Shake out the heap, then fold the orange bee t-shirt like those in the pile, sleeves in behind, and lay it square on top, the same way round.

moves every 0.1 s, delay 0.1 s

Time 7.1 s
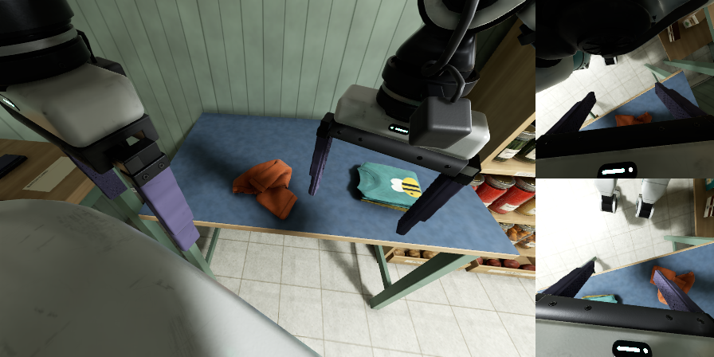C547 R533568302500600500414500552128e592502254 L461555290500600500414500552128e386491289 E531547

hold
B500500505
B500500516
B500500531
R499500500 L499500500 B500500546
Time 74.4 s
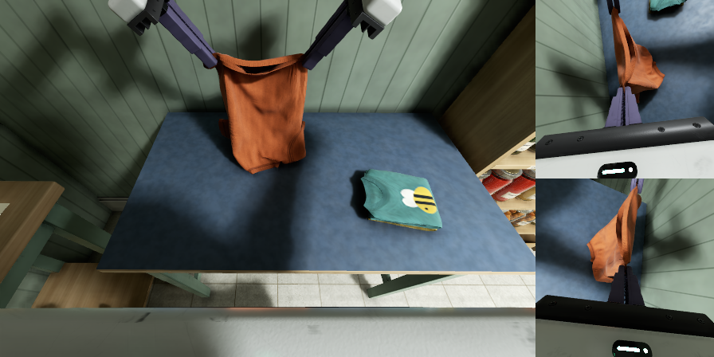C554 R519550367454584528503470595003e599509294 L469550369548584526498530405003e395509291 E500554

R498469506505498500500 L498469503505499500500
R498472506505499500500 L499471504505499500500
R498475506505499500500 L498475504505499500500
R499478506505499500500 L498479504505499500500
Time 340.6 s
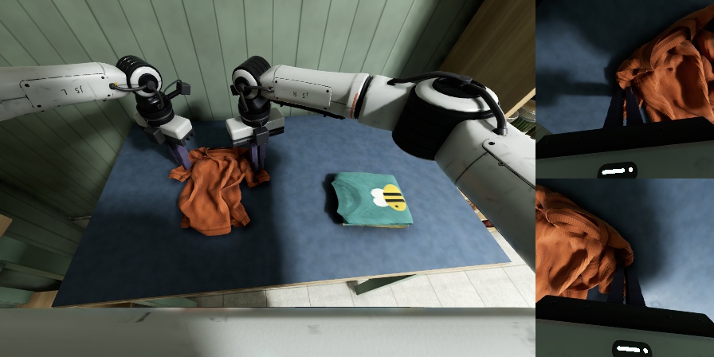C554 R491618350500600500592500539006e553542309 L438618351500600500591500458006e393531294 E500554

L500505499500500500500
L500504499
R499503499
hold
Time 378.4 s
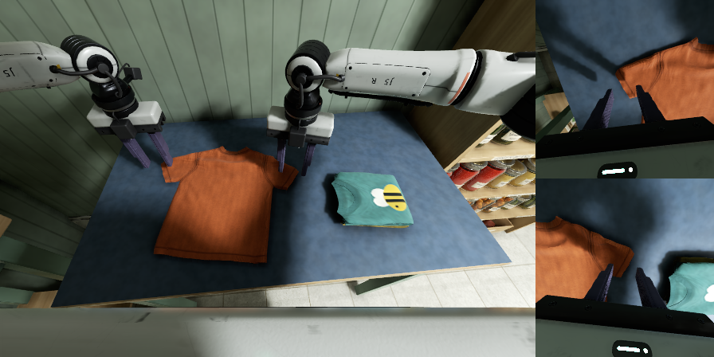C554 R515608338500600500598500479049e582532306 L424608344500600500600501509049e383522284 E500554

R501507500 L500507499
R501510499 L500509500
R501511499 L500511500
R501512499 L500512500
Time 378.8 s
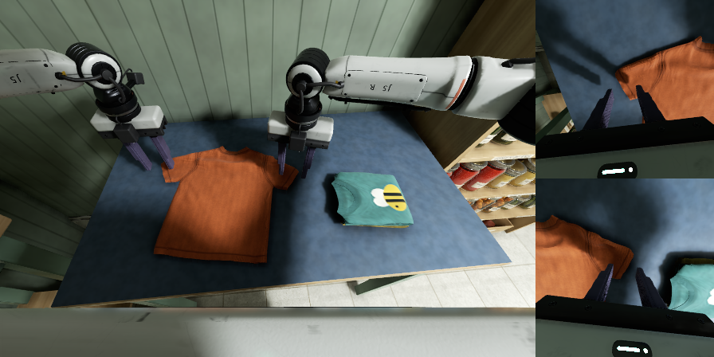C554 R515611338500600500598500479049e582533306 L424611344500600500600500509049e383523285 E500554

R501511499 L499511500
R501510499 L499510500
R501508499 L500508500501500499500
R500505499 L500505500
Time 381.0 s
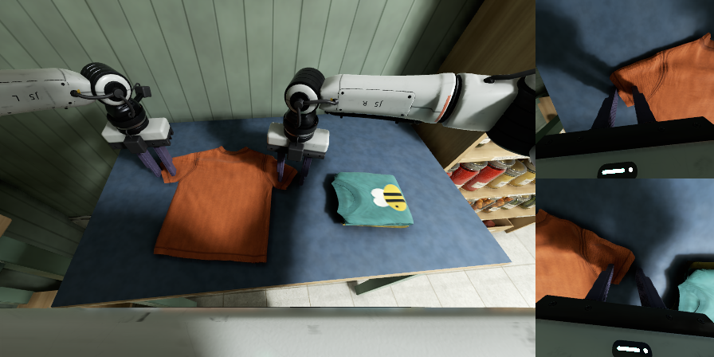C554 R514618338499600500598501480036e581537306 L425618344500600500600500509031e384526286 E500554

R497501501500500500490 L502502500500500500497
R498502500500500500490 L503502500
R498502500500500500497 L503502500500500500492
R497502500 L503503500
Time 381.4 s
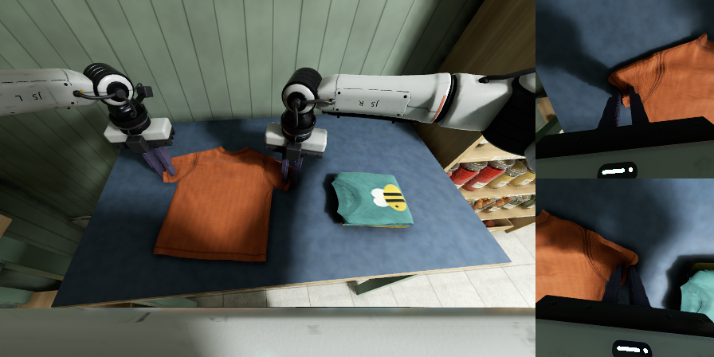C554 R513618338500600500598500480015e580537306 L426618344500600501600500509018e384526286 E500554

R497502500500500500495 L502503500499500501497
R497502501 L502503500
R498502501 L502503500500500500495
R498503501 L502503500
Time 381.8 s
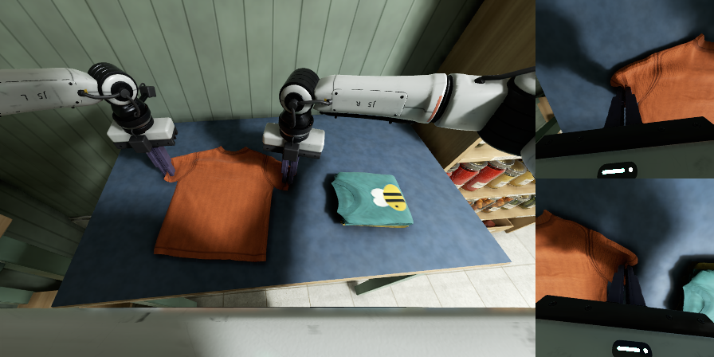C554 R512618339499600500598501480005e579538306 L428618344500600500600500509004e385526287 E500554

R498503501 L502503500
hold
R499502500
L500503499
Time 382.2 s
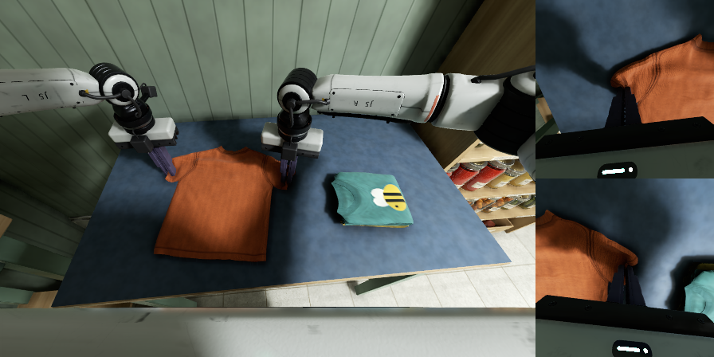C554 R511618339499600500598501480005e578538307 L428618344500600501600500509003e385526287 E500554

R499503500
R500503500
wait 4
R500501500500500501500 L500498499499501499500
R500499500500500503500 L501493499498501498500
R500497500500500505500 L502488500499501497500
R500496500500500506495 L503485500500502496500
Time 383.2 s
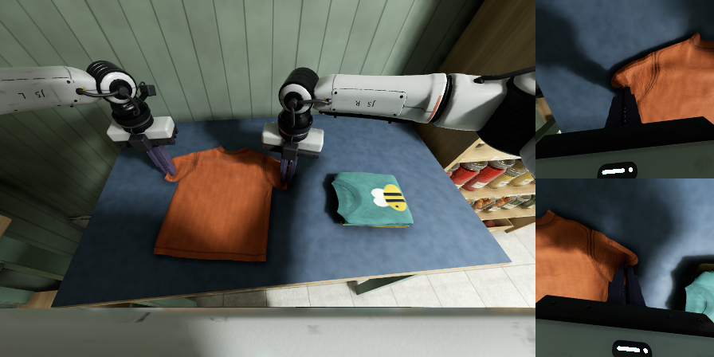C554 R511618339497600500598503480005e580538306 L429617344502600499600498508003e385526287 E500554

R499497500500500507500 L505483500500503496500
R499498500500500508500 L507483500499503495500
R499497500501500509500 L510483500499503495500
R499497500501500509500 L512482499500502495500
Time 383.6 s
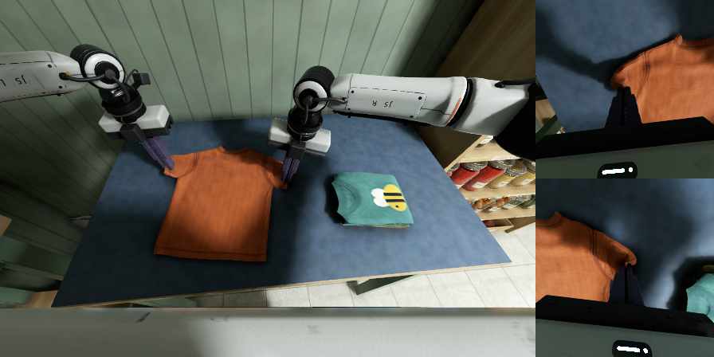C554 R511617339487599500597513480002e586539304 L431610344508600499600492505003e383524285 E500554

R499498500501499510500 L514484498500503498500
R498498500501499511500 L516486499500503502500
R499498500501500511500 L518488499500503504500
R499498500501500511500 L518490499501503505500
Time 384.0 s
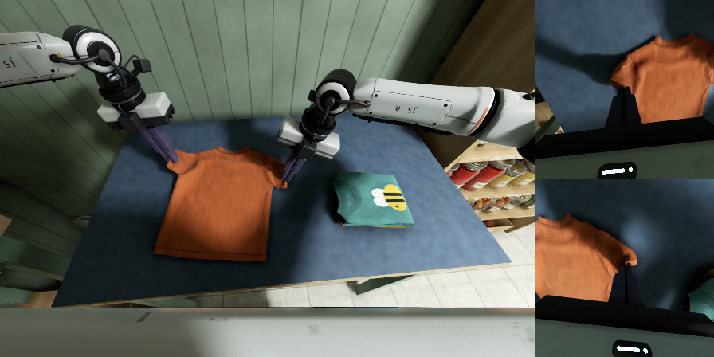C554 R510615339472596502594528481002e594542300 L437603343511599498599489501003e385522286 E500554

R498497500501499511500 L518492499501503505500
R498498501501499511500 L519493499500503504500
R499498500500499510500 L520495499500503504500
R499498500501499509500 L520498498500503505500
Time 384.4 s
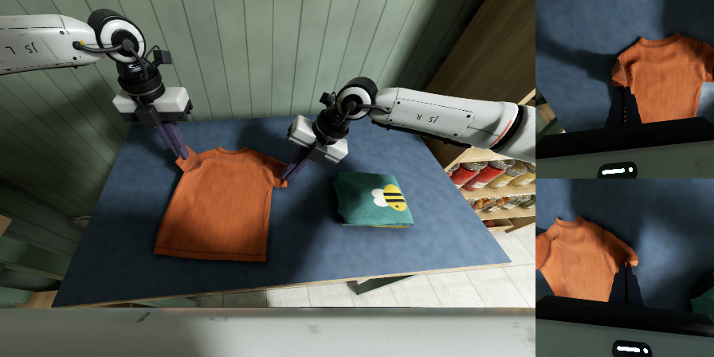C554 R510614339457590503588543482002e601546295 L445599343504600499600496496003e391519291 E500554

R499498500501500507500 L520501498501503505500e520493512
R500499500501500506500 L521503499501503505500e522493512
R499499500500500505500 L520504499500503505500
R500500500500500503500 L519506499500502505500
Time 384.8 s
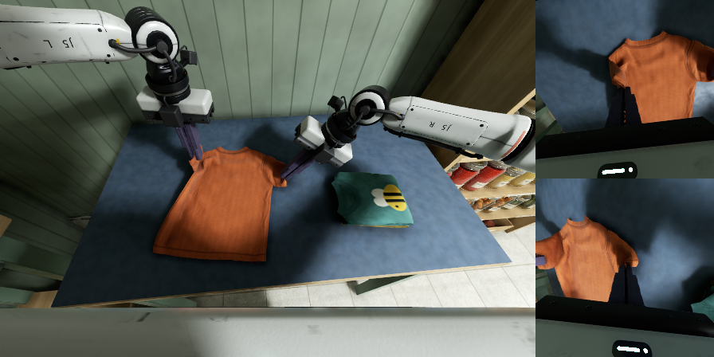C554 R509613339447585503583553484002e605548292 L454599342496600500600504492003e400516296 E500554

L518509499500502505500
L516511499500503505500
L514512499500503505500
L513512499501503505500
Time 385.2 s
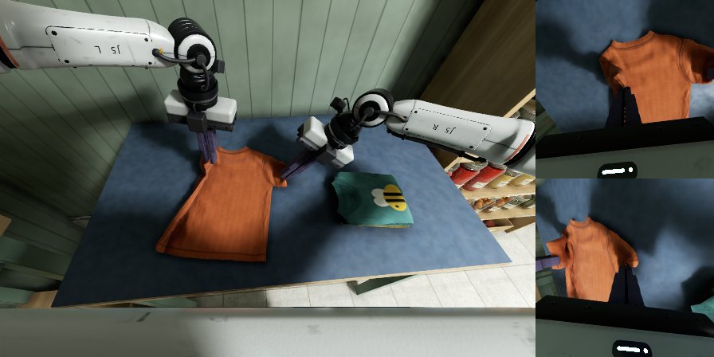C554 R509613339444583504582555484002e606549291 L462602342488599500599512488003e410516301 E500554

L511512499501502505500
L509513499500502504500
L508513499500502504500
L506512500500502504500
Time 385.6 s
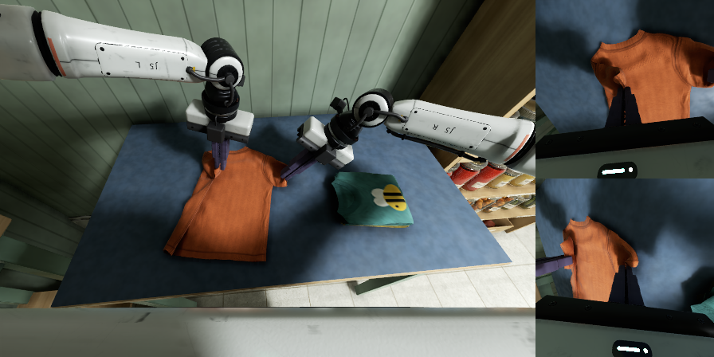C554 R509613339445583503582555484002e606549291 L467608341481598500597519485003e419519305 E500554

L505512500500502503500
L504511500500502503500
L503508500
L501506500500501502500
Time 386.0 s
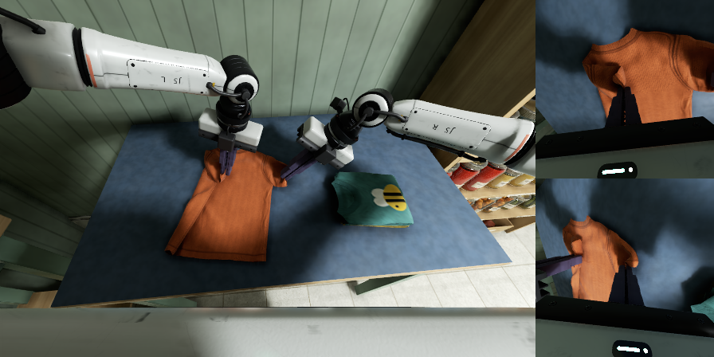C554 R509613339445583503582555484002e606549291 L469613341475597501595524482003e425521306 E500554

L500504500
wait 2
L500500500500500500510
L501499500500501500512
hold
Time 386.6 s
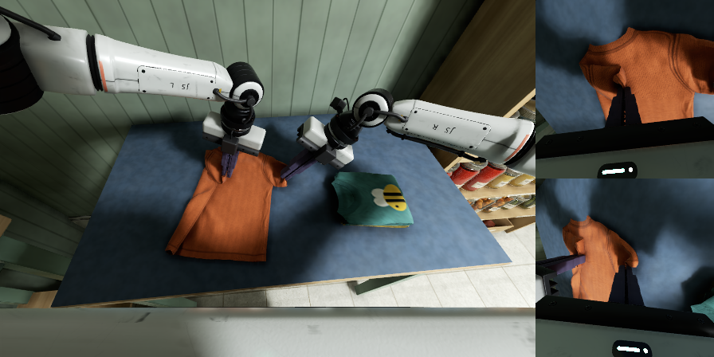C554 R509613339445583503582555484002e606549291 L470615341474597501595526481003e426522307 E500554

L500499500500501500517
L500499500
L501499500
L503499500500500499500
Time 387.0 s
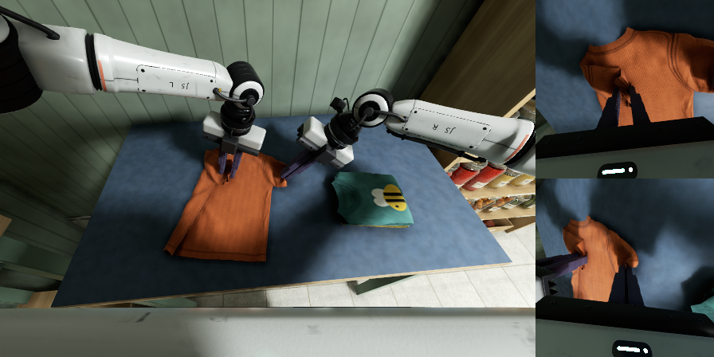C554 R509613339445583503582555484002e606549291 L470614341474597501594526480020e426522307 E500554

L504500500500500498500
L506500500500500498500
L509500499500500498500
L511500499500500497500
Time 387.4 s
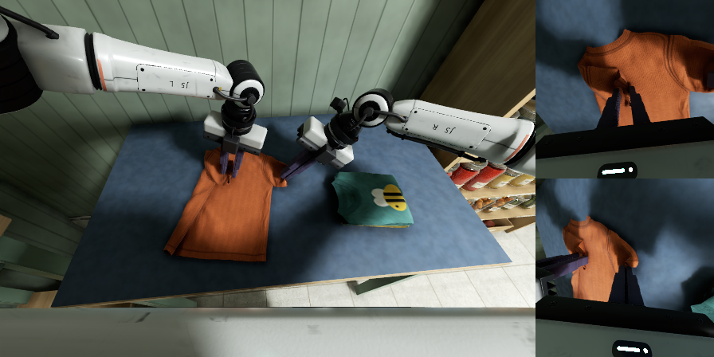C554 R509613339445583503582555484002e606549291 L472614341476597501595524480020e426522307 E500554

L512500500499500496500
L512500500499500496500
L512500499500500496500
L512500499500500496500
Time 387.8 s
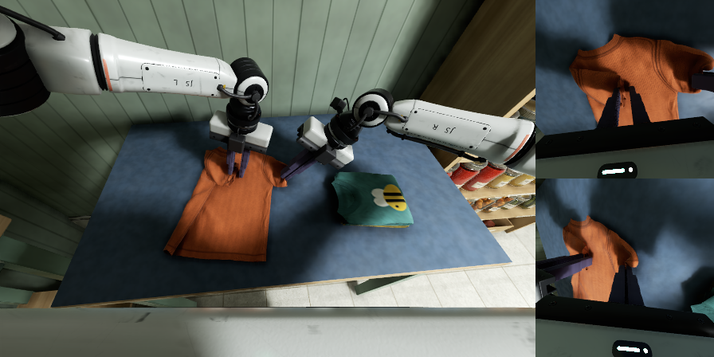C554 R509613339445583503582555484002e606549291 L477614341481598501596519480020e427523307 E500554

L510500499500500495500
L508500499500500495500
L505499499500500496500
L503495499499500496500
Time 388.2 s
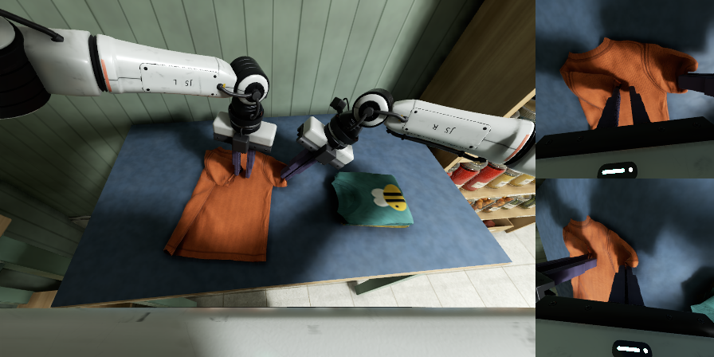C554 R509613339445583503582555484002e606549291 L481614341488599501597512480020e426524307 E500554

L501488498499500495500
L500481498500500494500
L499477499500501494500
L498480499499500496500
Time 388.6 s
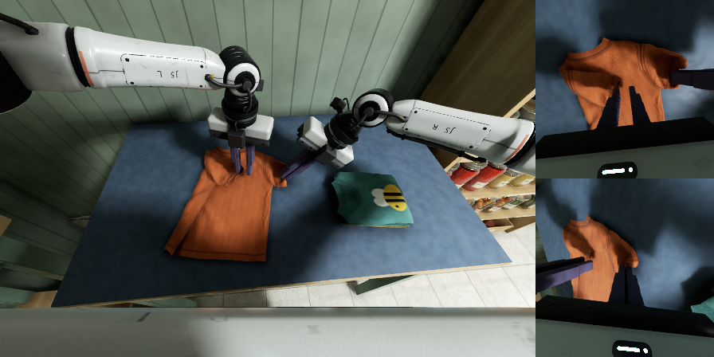C554 R509613339445583503582555484002e606549291 L482609340495600500598505480020e421522306 E500554

L497486498499500497500
L496492496
L494497494
L492500491500499500500
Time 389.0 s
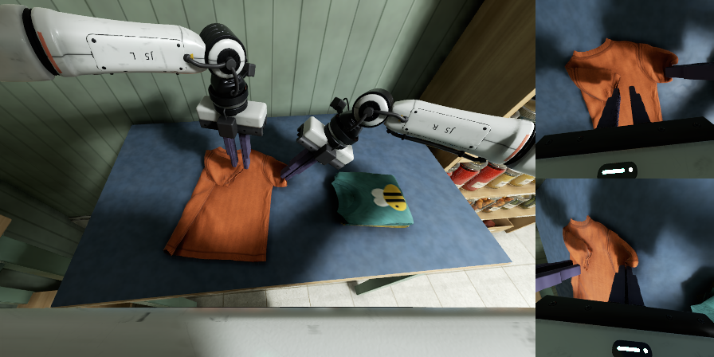C554 R509613339445583503582555484002e606549291 L481602339500600500598499479020e416520304 E500554

L490501488500499500503
L489500485e487494494
L488500483500499500505
L486500481
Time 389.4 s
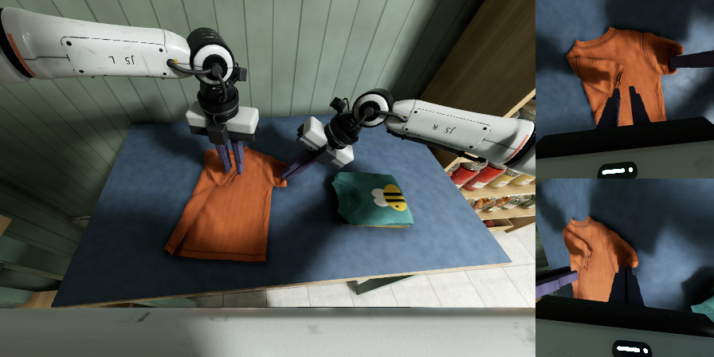C554 R509613339445583503582555484002e606549291 L477602334501600500598499480020e411518302 E500554

L484500479499499501507
L484500478500498501500
L484500476500498500503
L483500475
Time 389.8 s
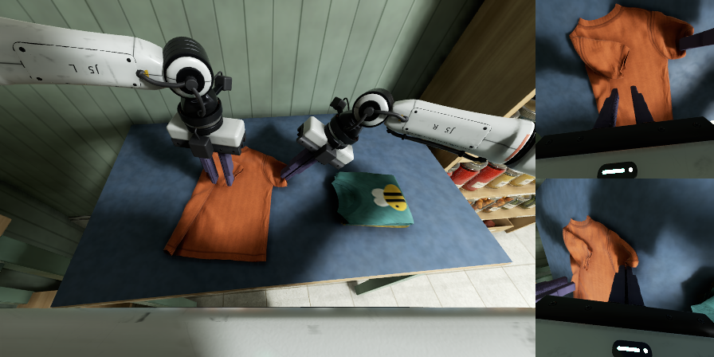C554 R509613339444583503582555484002e606549291 L470602325500600500598500482027e403516298 E500554

L483500476499499500500
L484500475
L484500475499499500505
L484500476500498500500
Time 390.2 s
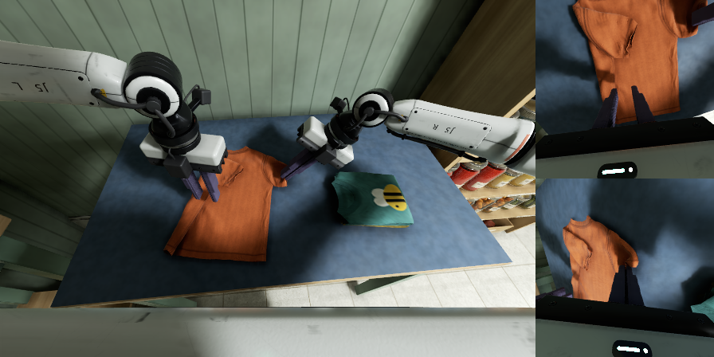C554 R509613339444583503582555484002e606549291 L463602314501600500599499484030e393516292 E500554

L484500477e484496485
L485500478499499501500e487497487
L486500479499499501504
L488501481
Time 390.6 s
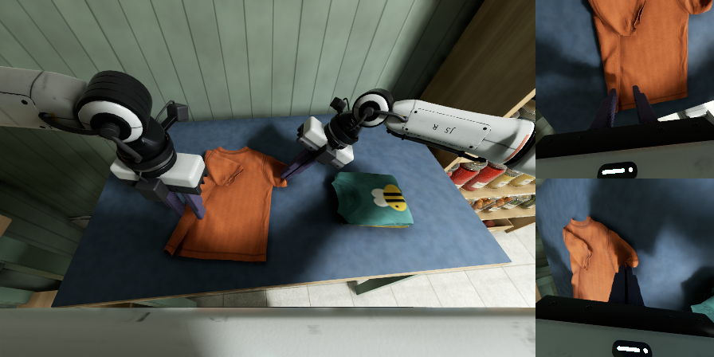C554 R509613339445583503582555484002e606549291 L456602303500600500599500486035e385516285 E500554

L489500483500499500500
L491500486
L492500489499499500500
L494500493
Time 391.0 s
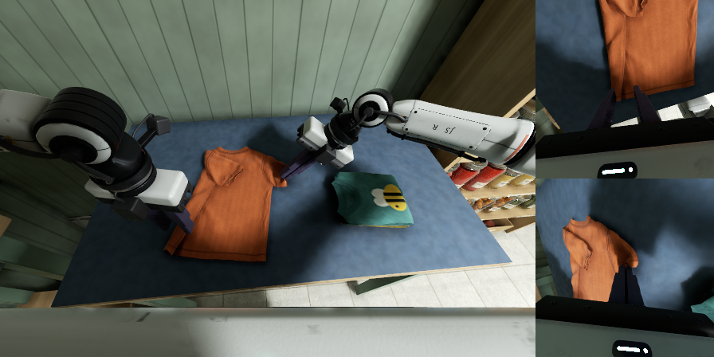C554 R509613339445583503582555484002e606549291 L451602296501600500599500487039e380517279 E500554

L497500495
hold
hold
hold
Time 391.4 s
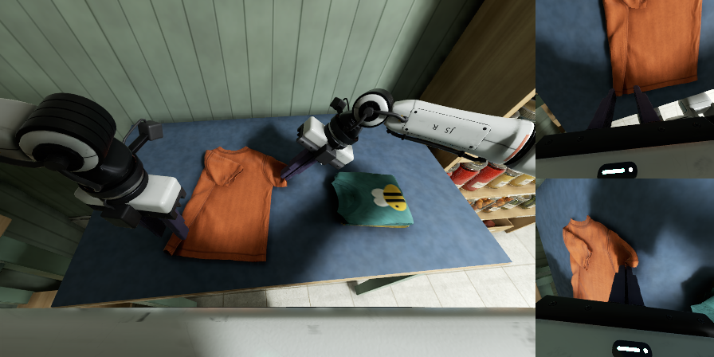C554 R509613339445583503582555484002e606549291 L450602293500600500599499488039e378517277 E500554

L500501500500500502500
L499501500501500504500
L500501500501499506500
L500501499501499508500
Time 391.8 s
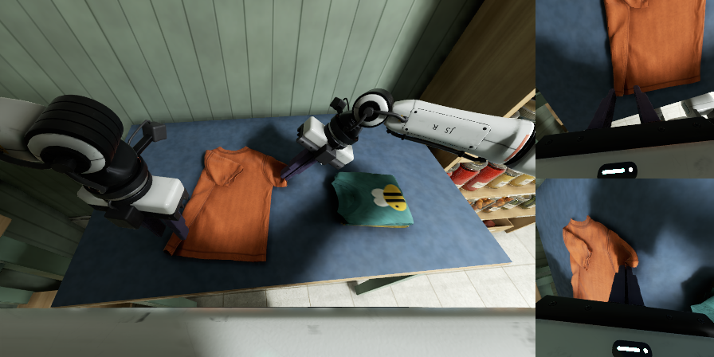C554 R509613339445583503582555484002e606549291 L449603293496600500599504488039e380517279 E500554

L499502499501499511500
L499502499501499513497e533489526
L500502499501499515500
L500502499501499516500
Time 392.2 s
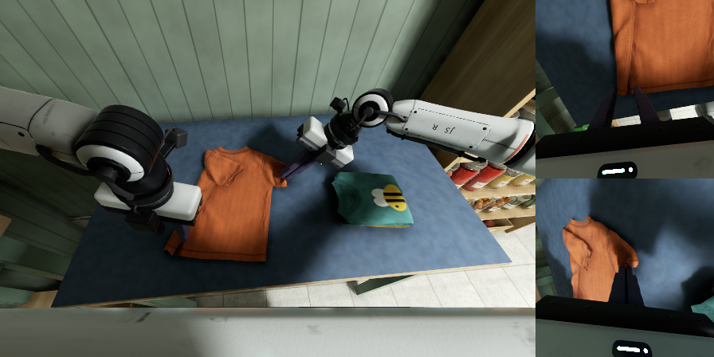C554 R509613339445583503582555484002e606549291 L449603293479598502597521490039e391513289 E500554

L500503498501499516500
L500503498502499516500
L500502498502499516497
L500502499501499516495
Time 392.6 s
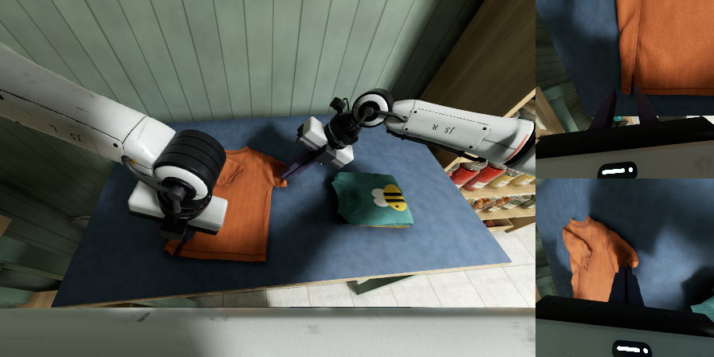C554 R509613339445583503582555484002e606549291 L449605292455589503589545492033e410511300 E500554

L499503499501499515500
L500503499502500513500
L500503498501500511500
L500504499501499510500
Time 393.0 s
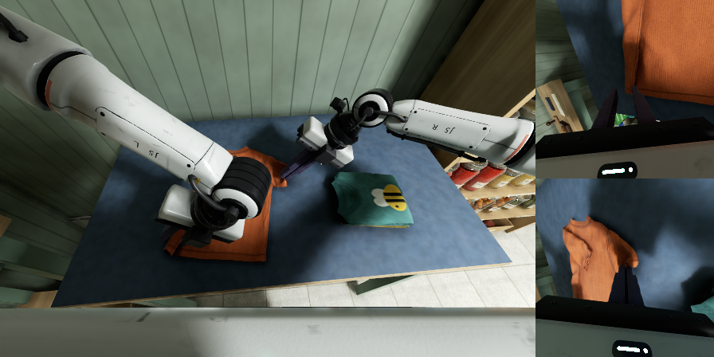C554 R509613339445583503582555484002e606549291 L449606292436577504577564494031e428514306 E500554

L500505500501500507500
L500505500501500504500
L500506499
L500508499
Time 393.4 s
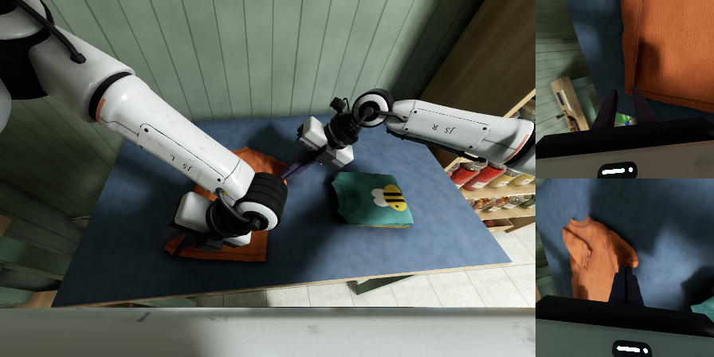C554 R509613339445583503582555484002e606549291 L449608292429570505570571495031e437518307 E500554

L500510500
L499510501
L499508501
L499506500
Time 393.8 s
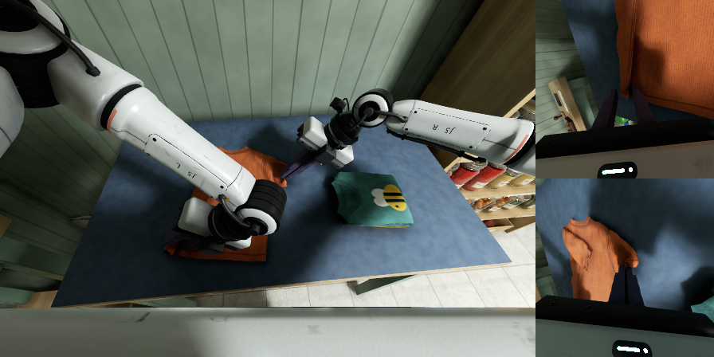C554 R509613339445583503582555484002e606549291 L449612292429571505570571495031e438521308 E500554

L498503500
L496501500
L494500500
L493500501
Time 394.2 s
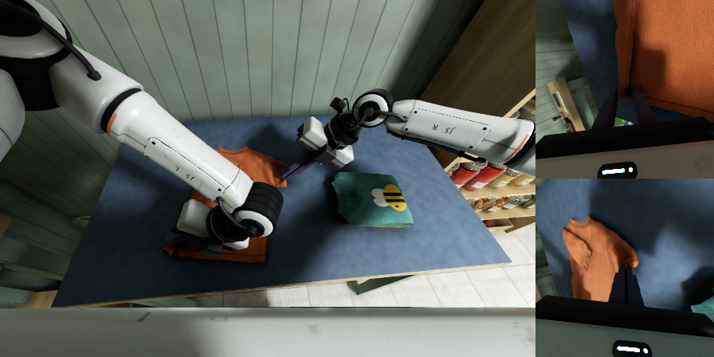C554 R509613339445583503582555484002e606549291 L447613292429571505570571495031e437522308 E500554

L493500501
L492500500
L492500500
L493500501
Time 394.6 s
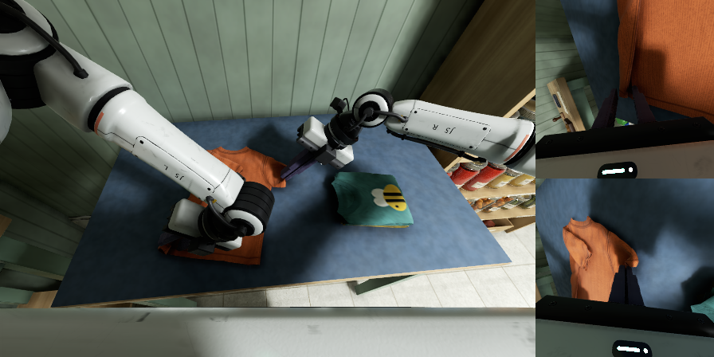C554 R509613339445583503582555484002e606549291 L444613292429571505571571495031e434521307 E500554

L495500501
L497500500
L498500500
hold
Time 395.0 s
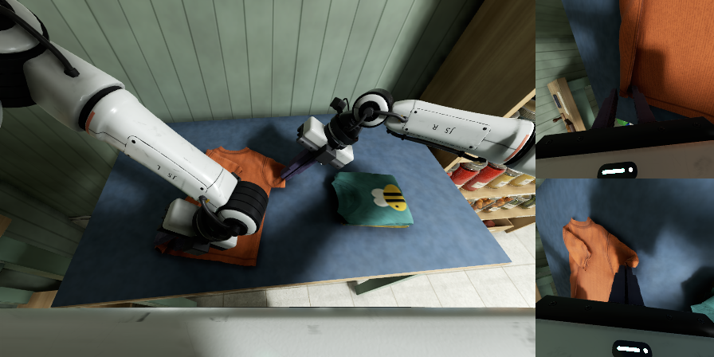C554 R509613339445583503582555484002e606549291 L442613292429571505571571495031e432520307 E500554

hold
hold
L500499500499500499503
L499499500499500498509
L497499500500500496500
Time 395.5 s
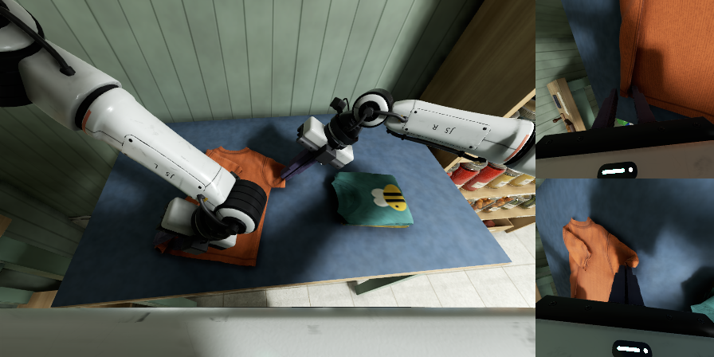C554 R509613339445583503582555484002e606549291 L442613292430571504571570495031e432520307 E500554

L496500500500500494511e485490496
L496501500499500491500e476489494
L495503501499500488505
L495503501499500485500
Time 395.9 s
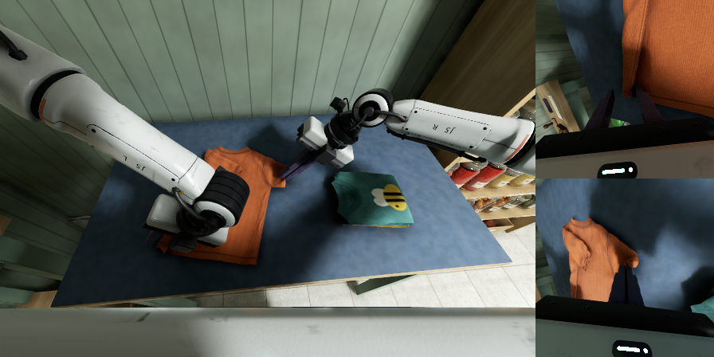C554 R509613339444583503582555484002e606549291 L440612292438579504578562494050e424516305 E500554

L495503500499500484500
L496503500499500485500
L498504500499500485500
L499504501499500485500
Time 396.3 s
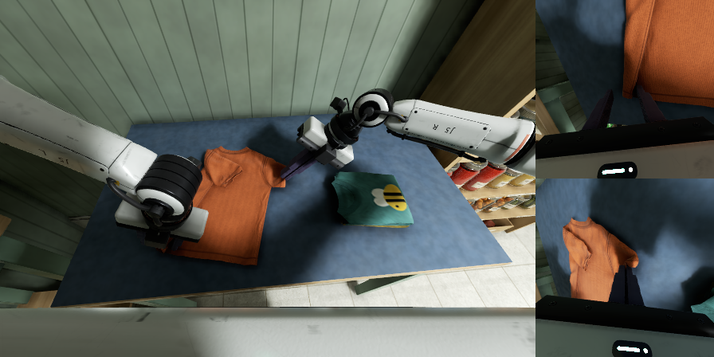C554 R509613339444583503582555484002e606549291 L439614292459591503591541494050e405514298 E500554

L499504500499500486500e460509474
L499504500499500487500e461516472
R500500500 L499504501499500489500e467514474
L499503500500500492500
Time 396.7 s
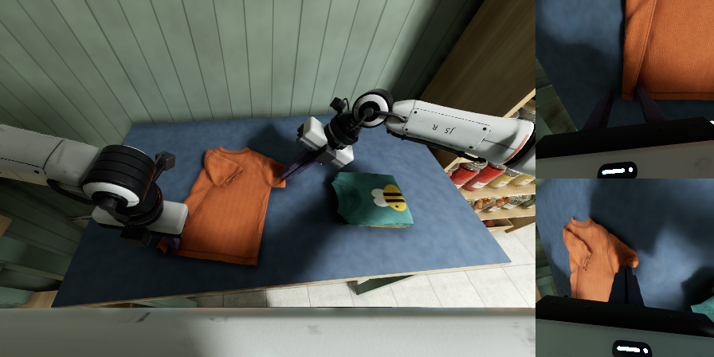C554 R509614339444583503582555484002e606549291 L438616292479598501598521493050e386518286 E500554

L500502500500500495500
hold
L500500500500500499496
L501500500500500500500
